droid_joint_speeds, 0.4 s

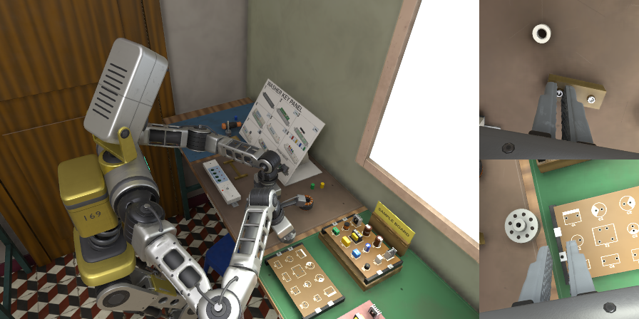R joints 73 77 -64 126 -106 82 48, 427 -311 134, 43 0 -90, 0 -100 0, 17. L joints 75 -12 -75 52 -113 95 62, 482 -104 28, 0 0 -100, 1 -100 0, 7. Torso joints 334. Base. Camera 27 -795 932, 34 69 -64, 90 -45 0

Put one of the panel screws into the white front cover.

[0.00, 0.00, 0.00, 0.00, 0.00, 0.00, 0.00, 0.84, 0.07, 0.07, 0.06, 0.14, 0.05, 0.11, 0.15, 1.00, 0.000, 0.000, 0.000, 0.000]
